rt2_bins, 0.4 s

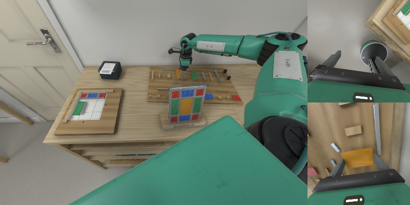R 609 -509 40, 0 0 -100, 86 -50 0, 89. L 384 401 274, 0 0 -100, 0 -100 0, 110. Base. Head -28 52. Camera 121 -36 547, 54 -29 -79, -47 -88 0

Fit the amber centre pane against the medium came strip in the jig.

0 128 164 164 128 128 130 72 128 128 128 128 128 128 0 128 128 128 128 128
